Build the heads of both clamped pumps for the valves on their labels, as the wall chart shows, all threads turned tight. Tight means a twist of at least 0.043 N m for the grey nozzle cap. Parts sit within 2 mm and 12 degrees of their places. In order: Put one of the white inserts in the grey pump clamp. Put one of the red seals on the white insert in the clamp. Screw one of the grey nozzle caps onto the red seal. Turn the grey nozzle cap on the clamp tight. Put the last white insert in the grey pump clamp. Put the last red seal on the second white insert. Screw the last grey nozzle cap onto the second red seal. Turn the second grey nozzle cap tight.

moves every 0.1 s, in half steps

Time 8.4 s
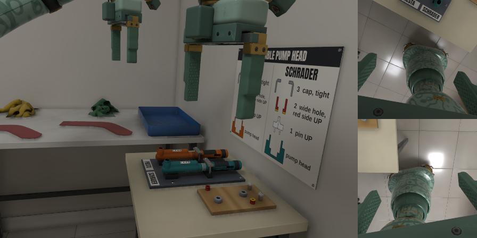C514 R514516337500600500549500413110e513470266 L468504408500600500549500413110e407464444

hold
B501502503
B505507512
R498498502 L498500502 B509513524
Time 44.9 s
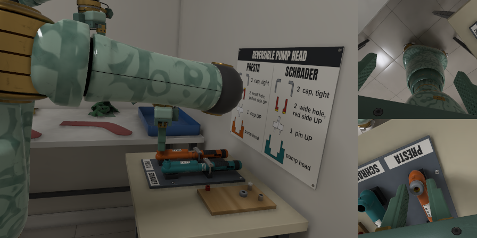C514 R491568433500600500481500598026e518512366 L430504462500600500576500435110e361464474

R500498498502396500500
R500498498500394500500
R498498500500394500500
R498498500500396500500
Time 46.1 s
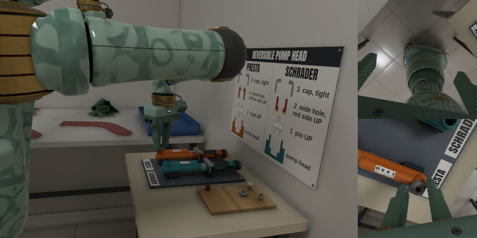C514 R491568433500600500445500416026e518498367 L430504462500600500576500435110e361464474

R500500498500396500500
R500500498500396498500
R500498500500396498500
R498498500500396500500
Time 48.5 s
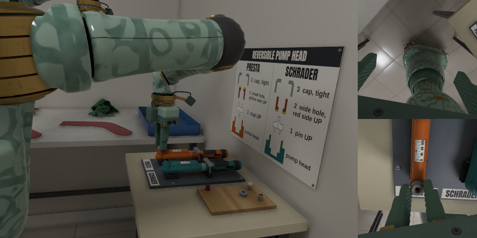C514 R491568433500600500553500415019e517493368 L430504462500600500576500435110e361464474

R500500500500604500500
R500500500500604500500
R500500500500604500500
R500500500500606500500
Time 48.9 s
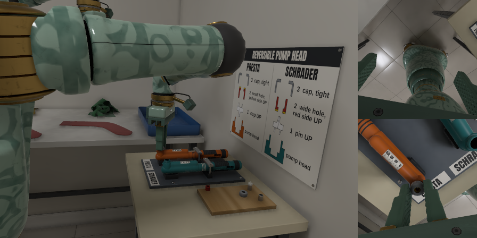C514 R491568433500600499468499405019e518496368 L430504462500600500576500435110e361464474

R500500500502606500500
R500500500502606500500
R500500500500604500500e503526495
R500500500500604500500
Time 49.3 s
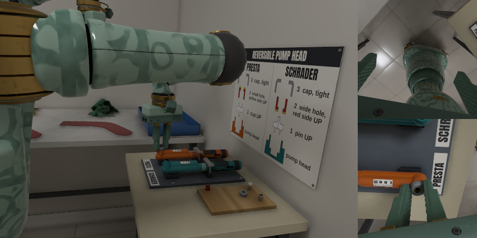C514 R491568433500600500410500456019e519500367 L430504462500600500576500435110e361464474

R500500500500604500500
R500500500500606500500
R500500500502606500500
R500500500502606500500
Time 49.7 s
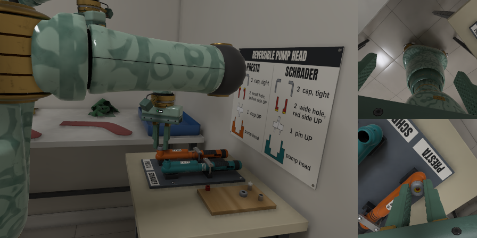C514 R491568433500600500406500534019e519505366 L430504462500600500576500435110e361464474

R500500500500604500500
R502500500500604502500
R502500500500604500500
R502500500500606500500
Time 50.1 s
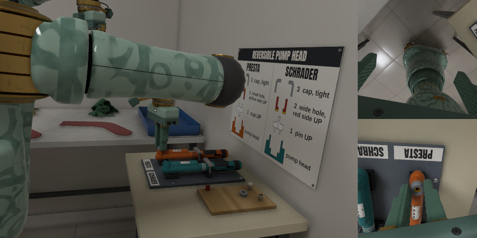C514 R491568433500600500457500590019e519510366 L430504462500600500576500435110e361464474

R502500500500606500500
R502500500500604500500
R502500500500600500500
R502500500500582500500
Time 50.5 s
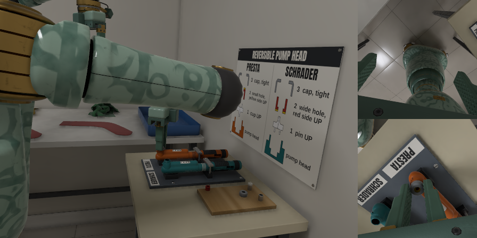C514 R491568433500600500533500594019e518515366 L430504462500600500576500435110e361464474

R502500500500556500500e494520501
R502500500500530500500
R500500500500510500510
R502500500500502500508
